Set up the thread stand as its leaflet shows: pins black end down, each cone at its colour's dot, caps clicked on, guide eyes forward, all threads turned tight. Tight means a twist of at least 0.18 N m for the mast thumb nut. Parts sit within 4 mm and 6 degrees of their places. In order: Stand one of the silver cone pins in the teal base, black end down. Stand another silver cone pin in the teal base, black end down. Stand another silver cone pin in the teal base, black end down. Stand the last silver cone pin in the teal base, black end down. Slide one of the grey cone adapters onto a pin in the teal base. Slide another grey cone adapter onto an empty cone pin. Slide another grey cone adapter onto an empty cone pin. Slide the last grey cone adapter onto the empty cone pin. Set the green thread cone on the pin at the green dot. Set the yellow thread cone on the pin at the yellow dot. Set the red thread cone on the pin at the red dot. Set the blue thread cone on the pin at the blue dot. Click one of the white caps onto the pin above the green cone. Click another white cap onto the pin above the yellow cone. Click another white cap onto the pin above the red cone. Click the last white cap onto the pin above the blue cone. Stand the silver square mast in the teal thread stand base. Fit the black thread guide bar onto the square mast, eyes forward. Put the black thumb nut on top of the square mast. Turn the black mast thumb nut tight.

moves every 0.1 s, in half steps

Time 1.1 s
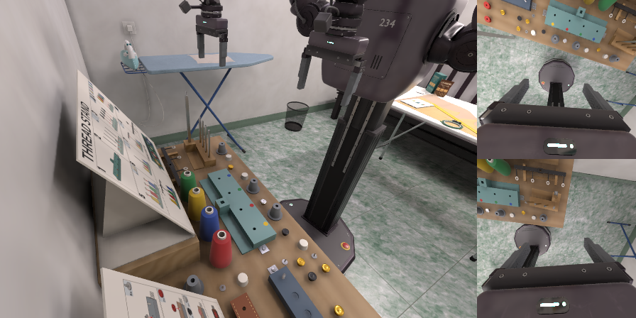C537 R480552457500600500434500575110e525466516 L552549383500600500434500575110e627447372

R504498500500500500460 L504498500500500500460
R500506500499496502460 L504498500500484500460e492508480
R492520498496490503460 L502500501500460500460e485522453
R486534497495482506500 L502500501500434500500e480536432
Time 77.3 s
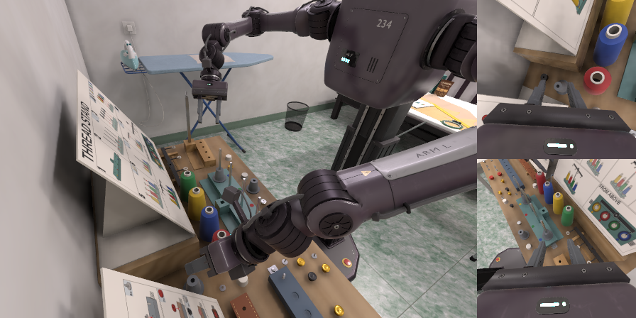C537 R481588414501575433400500498043e518528526 L486615311436576513565544563043e598524310

L499518498
L500508498
L500504498
L500502500
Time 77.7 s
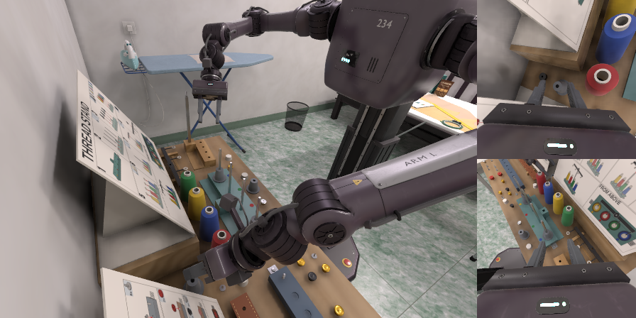C537 R482588414501574433400500498043e518528526 L486618310436576513565544563043e596526311

hold
hold
hold
hold
L499514498
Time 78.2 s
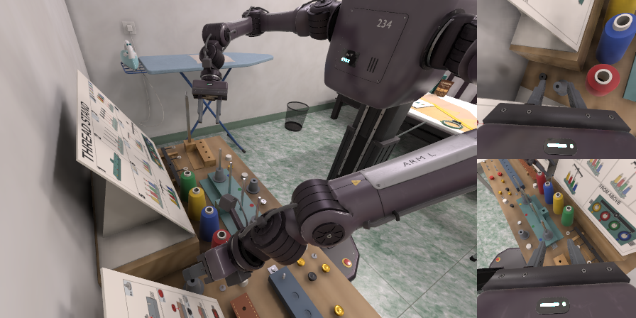C537 R482588414501574433400500498043e518528526 L485618310436576512564544563043e596527311

L495530497
L493538496
L493534496
L493528496
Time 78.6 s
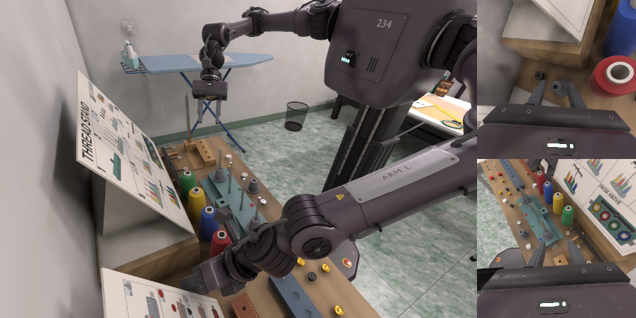C537 R481588414501574433400500498043e518528526 L483626309436576513565544563043e592532314

L495522497
hold
hold
L502498500
hold
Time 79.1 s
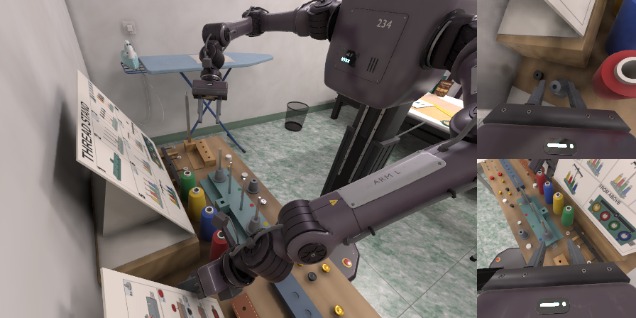C537 R482588414501574433400500498043e518528526 L482629309436576512564544563043e590534316

L504498501498500500460
L504498501498500500460
L502498500500500500460
hold
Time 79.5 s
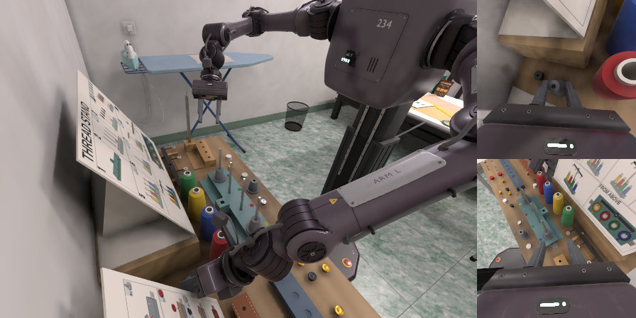C537 R482588414501574433400500498043e518528526 L482627308436576512564545563028e590534316

L506502501500500500490
L508516502500500498490
L507514504501502496490
L511498507501502496490
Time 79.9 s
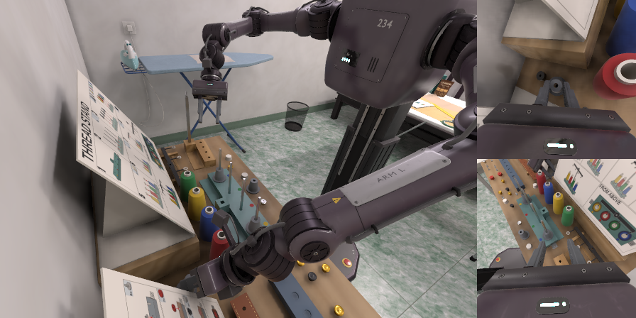C537 R481588414501574433400500498043e518528525 L482627308436575512564545562026e591534315

L518480510
L520456511e519466482
L520442511e523462481
L520442511e522462485
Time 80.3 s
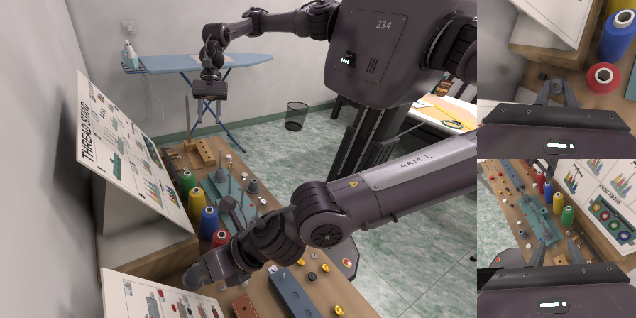C537 R481588414501574433400500498043e518528526 L486618311436576512565544562025e596527311

L518444510500500500500e522470487
L519444509e524474487
L519446509e525474490
L519444509e523474491
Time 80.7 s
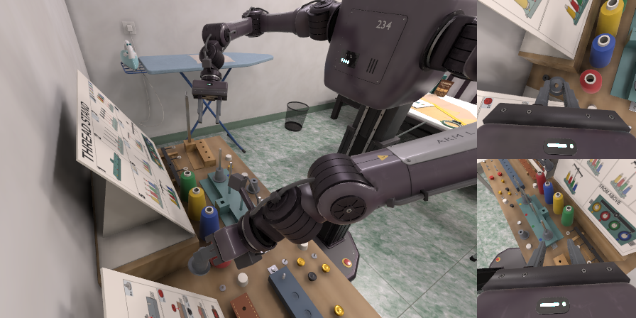C537 R481588414501574433400500498043e518528526 L490606313436576512565544562025e602520308

L520444511e521472491
L521442515502494499500e520470494
L522442520505486497500
L522444530508478494500
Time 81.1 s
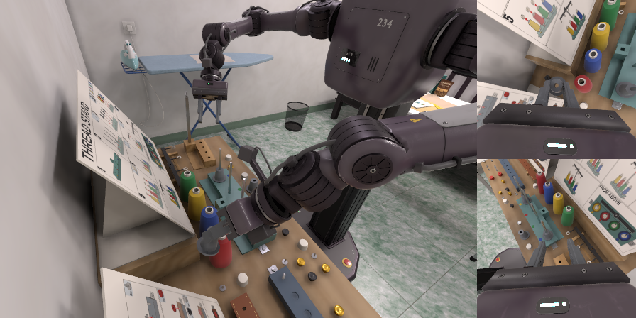C537 R482588414501574433400500498043e518527526 L494593316437577509561541568025e609514306

L523450540510472492500
L521458548510468492500
L519466550512468493500
L517472551512468493500
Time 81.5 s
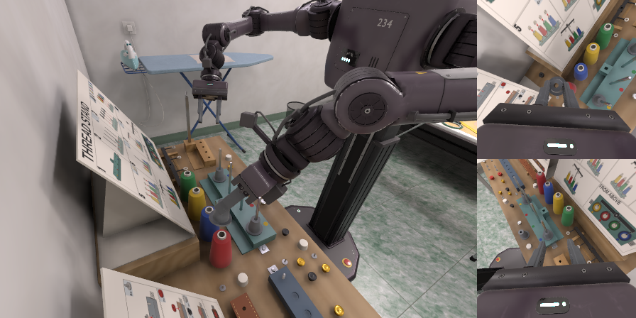C537 R482588414501574433400500498043e518527526 L498585326440580501544532584025e611510305

L517476551514468493500
L517480551514468493500e475488509
L517482551514466495500e471482512
L517482551513466497500e466488513
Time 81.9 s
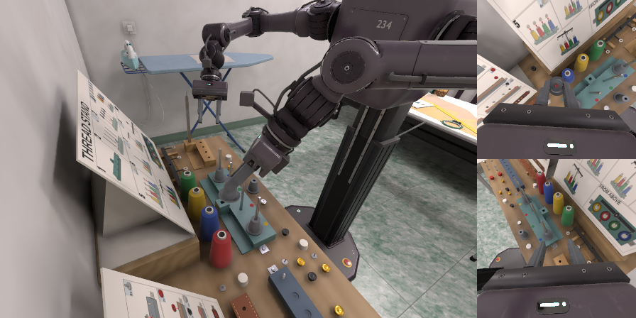C537 R481588414501574433400500498043e518528526 L501581338444583495523521595025e606508307

L516484553515468497500
L518486556515468497500
L518490556515466499500
L517494558515468499500
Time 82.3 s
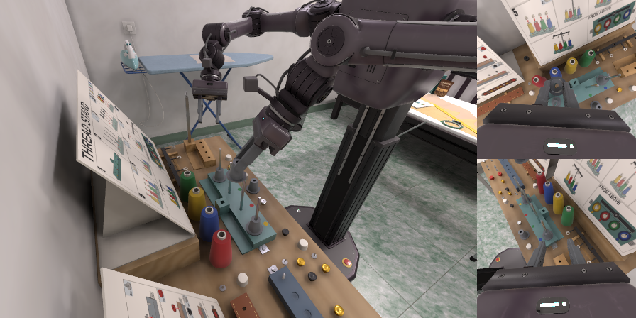C537 R481588414501574433400500498043e518528526 L505578350447584490499510599025e599506310

L517502559515470499500
L514514553512472501500
L513526542510476502500e465506518
L509530523508484502500
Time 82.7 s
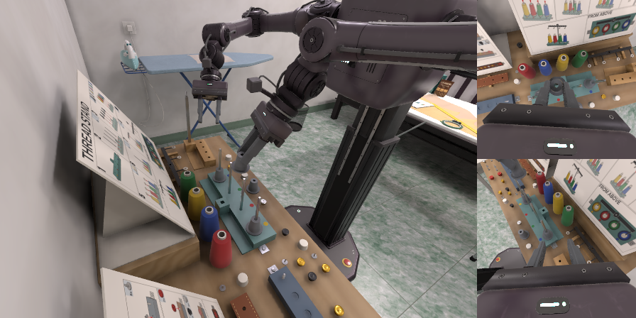C537 R481588414501574433400500498043e518528526 L507582360448585487480502598025e591507314

L506526508506490501500
L504516501
hold
hold
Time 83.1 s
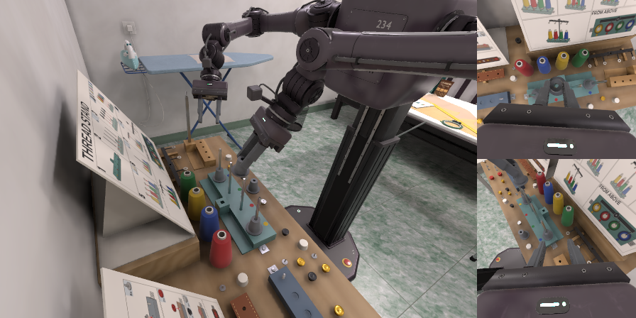C537 R481588414501574433400500498043e518528526 L507585361448585487477500597025e590509314

L504498501500498500500
hold
hold
hold
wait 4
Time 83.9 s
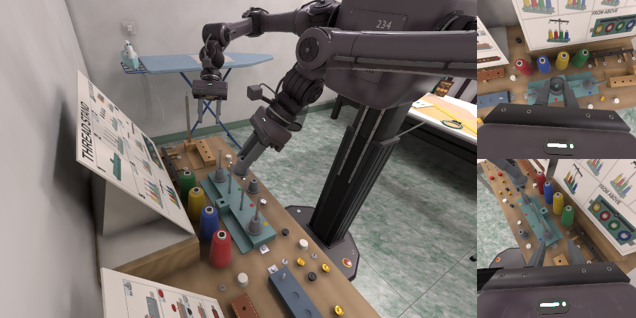C537 R481588414501574433400500498043e518528526 L507585361449585487476500597025e589509314

L502500500496500499500
L502500500493500496500
L500498500491500496500
L500498502491500496500
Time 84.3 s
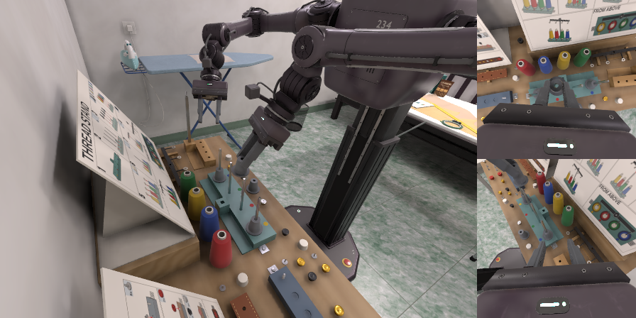C537 R481588414501574433400500498043e518528526 L507585361450585483476505597025e586508317

L501498502491500496500
L502498500493500496500
hold
hold
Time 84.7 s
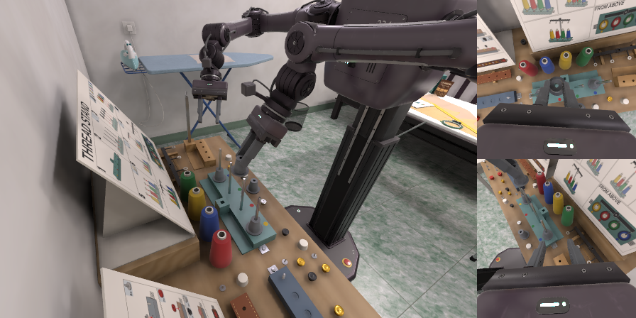C537 R481588414501574433400500498043e518528526 L506585361453586479476511597025e583507319

hold
hold
hold
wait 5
L506502499
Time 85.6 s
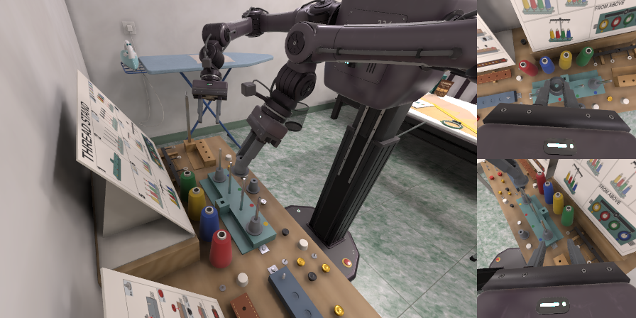C537 R481588414501574433400500498043e518528526 L507585361453586479476511597025e583507319

L508506500
L508508500
L509508498
L509510498
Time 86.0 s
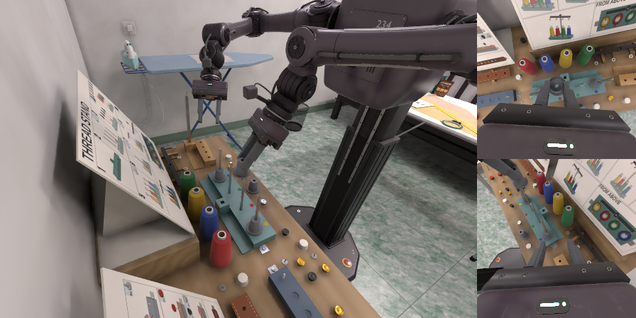C537 R481588414501574433400500498043e518528526 L508587361453586479476511597025e583508319

L509510498500500498500
L509508498
L508508500
L508510500
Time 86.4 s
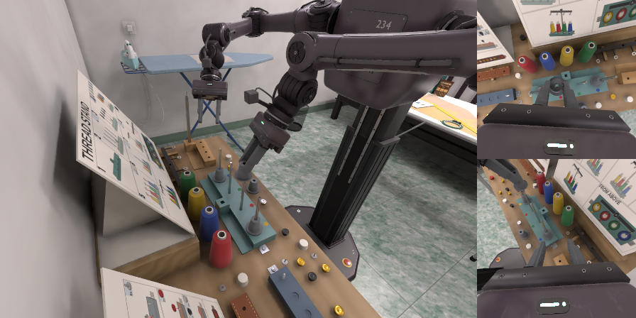C537 R481588414501574433400500498043e518528526 L509589361454586479476511597025e583509318

L506510499
L504508499
L504508499
L504510499
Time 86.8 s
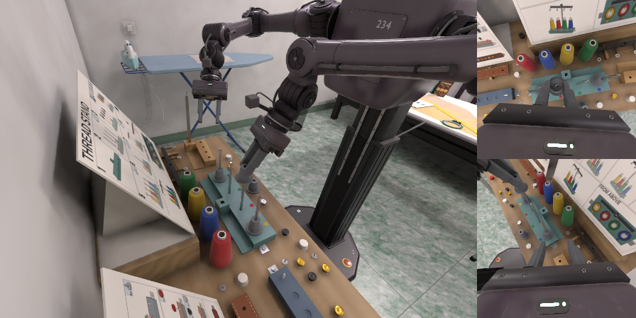C537 R481588414501574433400500498043e518528526 L510592361454586479476511597025e583510318

L504510499
L502508499
L502506499
hold
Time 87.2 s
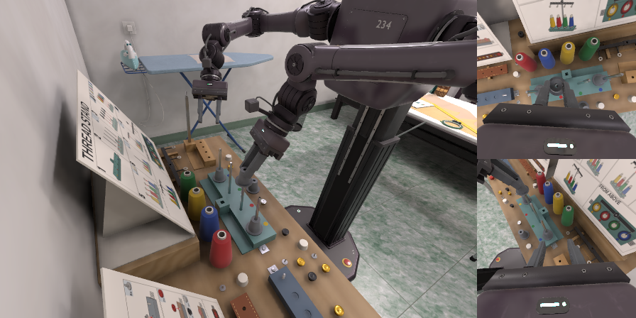C537 R481588414501574433400500498043e518528526 L510594361454586479476511597025e583512318

hold
hold
L504516501
L504536501e495518503
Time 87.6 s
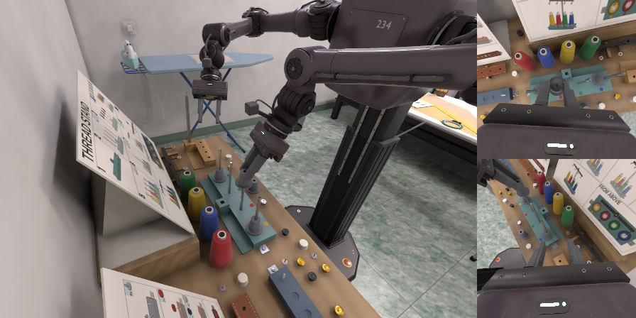C537 R481588414501574433400500498043e518528526 L510597361454586479476511597025e583513318

L504554501501500502500e496524501
L502562500e496530501
L502568499e497538505
L504566501e494536507
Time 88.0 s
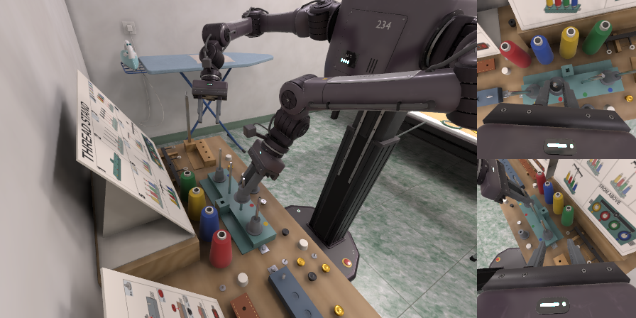C537 R481588414501574433400500498043e518528526 L510611361453586479476510597025e582519319

L504554501
L502538500
L504526499
L504518499500500500500
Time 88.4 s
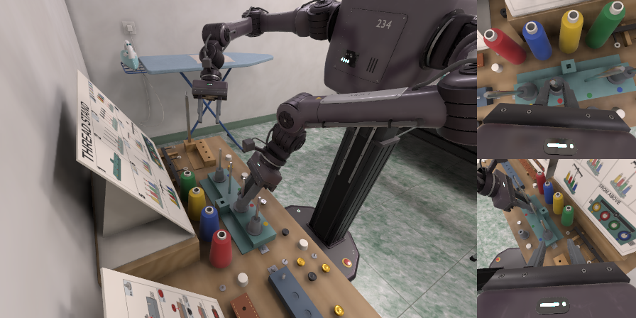C537 R481588414501574433400500498043e518528526 L510619361453586480476510597025e582524320

L502514499
L502512500
L502508499
L502502499
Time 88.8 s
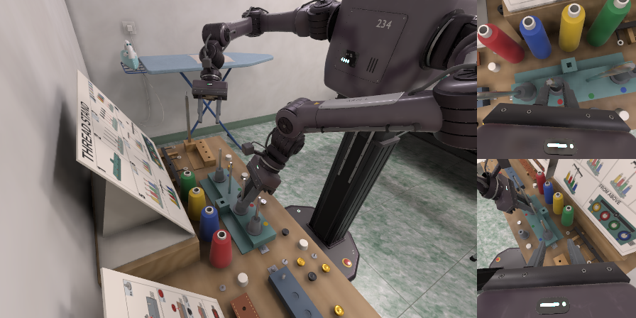C537 R481588414501574433400500498043e518528526 L510621361453586479476510597025e581526320

hold
hold
hold
hold
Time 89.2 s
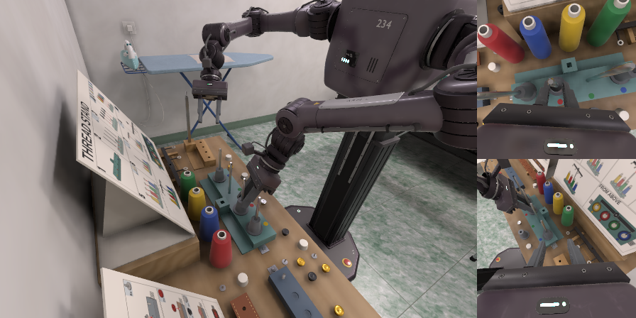C537 R481588414501574433400500498043e518528526 L510621361453586479476510597025e581526320

hold
hold
hold
L502500499500500500518
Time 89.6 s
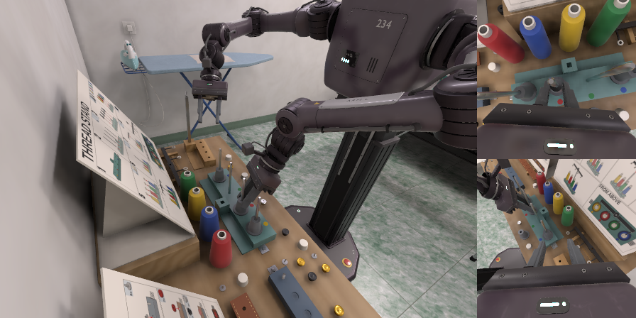C537 R481588414501574433400500498043e518528526 L510621361453586479476510597025e581526320

hold
hold
hold
hold
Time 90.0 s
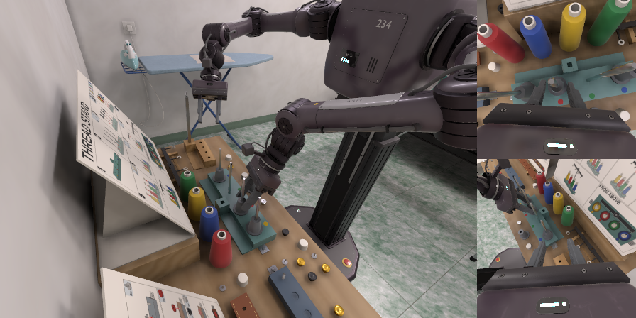C537 R481588414501574433400500498043e518528526 L510622361453586479476510597043e581526320

hold
L506490501
L516476504
L525462506e505478495
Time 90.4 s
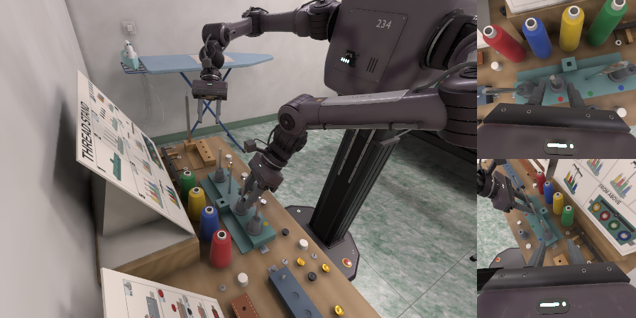C537 R481588414501574433400500498043e518528526 L512618362453586479476510597043e582525320

L531454507
L533454510500502500500
L535460519501506502500
L537468534503510505500
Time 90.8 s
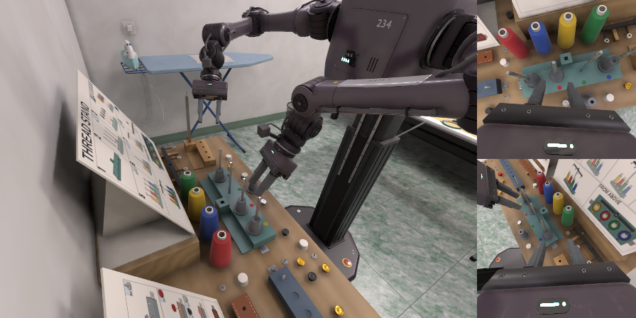C537 R481588414501574433400500498043e518528526 L519609365451585482479509597043e585520317

L541486553504514507500e505498497
L541504569506518508500e498510501
L539520579506522508500e492520506
L533532578506522508500
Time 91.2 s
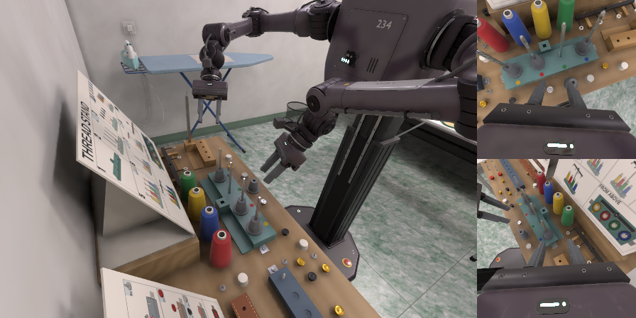C537 R481588414501574433400500498043e518528526 L527611381445583493493504600043e585522317

L518538564506518508500
L506538545505512505500
L497528522503508503500
L492518508503504503500
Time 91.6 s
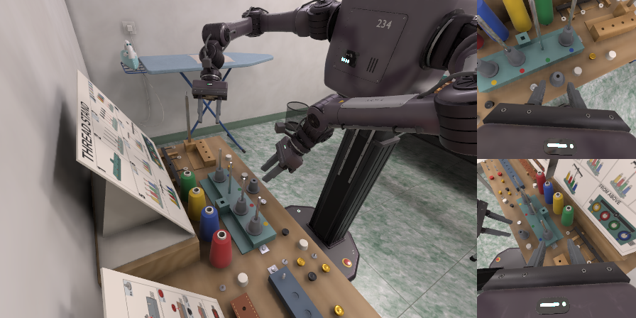C537 R481588414501574433400500498043e518528525 L527619389442581500501501600043e583527319

L495510503501502502500
L500506502
Le494494501
hold
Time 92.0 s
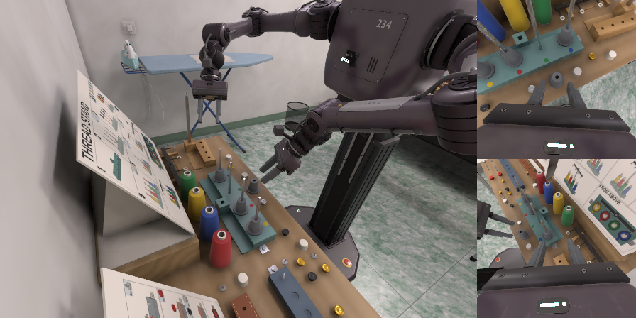C537 R481588414501574433400500498043e518528525 L526620389441581501502501600043e582527320

hold
L492512500
L482526500
L477532501502500500500
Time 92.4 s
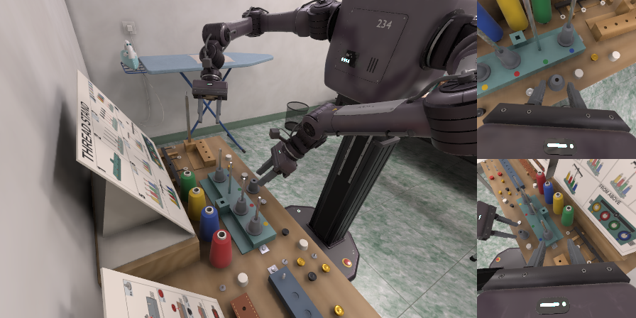C537 R481588414501574433400500498043e518528526 L523624389441581501502500600043e581529321

L479530501
L484524500
L488520499e489506512
L494510499e490498508
